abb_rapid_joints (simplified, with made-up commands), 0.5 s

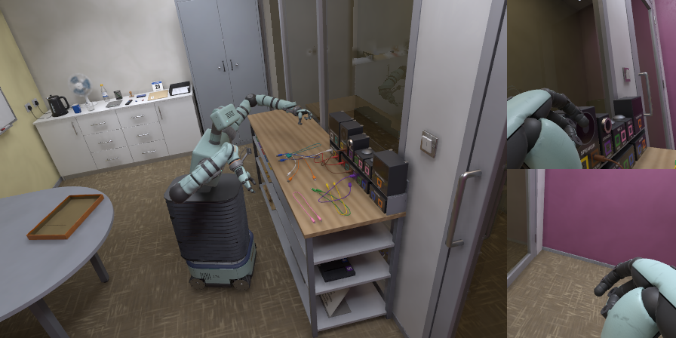R joints 135 129 -80 131 -152 128 -111, 423 -480 242, 52 5 -85, 10 -99 0, 37, tips 12 5 95, 13 73 96, 5 37 62. L joints 143 85 -126 91 -138 -36 -51, 650 192 265, 12 -83 -55, -81 24 -53, 37, tips 12 -5 95, 13 -74 96, 5 -36 62. Torso joints 95. Base. Camera 681 -1646 1013, -18 85 -49, 98 13 -13
T_ROB_R: MoveAbsJ [134.9,129.2,-79.6,131.1,-152.1,127.9,-110.5], v10, fine, tool0;
T_ROB_R: g_MoveTo 37.3;
T_ROB_R: Set_thumb [12.4,5.1,95.5];
T_ROB_R: Set_index [12.9,73.3,95.8];
T_ROB_R: Set_middle [5.4,36.6,62.3];
T_ROB_L: MoveAbsJ [143.3,84.6,-125.7,91.4,-138.3,-35.5,-50.7], v10, fine, tool0;
T_ROB_L: g_MoveTo 37.1;
T_ROB_L: Set_thumb [12.3,-5.4,94.9];
T_ROB_L: Set_index [12.6,-74.0,96.3];
T_ROB_L: Set_middle [5.4,-36.3,62.0];
Set_torso [94.5];
Set_base [0.0,0.0,0.0];

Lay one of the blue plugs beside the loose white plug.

T_ROB_R: MoveAbsJ [135.0,129.3,-79.7,131.2,-152.0,127.8,-110.5], v10, fine, tool0;
T_ROB_R: Set_thumb [12.6,4.7,95.9];
T_ROB_R: Set_index [12.8,73.6,95.6];
T_ROB_R: Set_middle [5.5,36.3,61.9];
T_ROB_L: MoveAbsJ [139.8,70.5,-129.0,79.1,-142.8,-80.6,-36.9], v300, fine, tool0;
T_ROB_L: g_MoveTo 37.6;
T_ROB_L: Set_thumb [12.1,-5.2,95.3];
T_ROB_L: Set_index [12.7,-74.2,96.2];
T_ROB_L: Set_middle [5.4,-36.6,61.7];
Set_base [0.0,0.1,0.0];
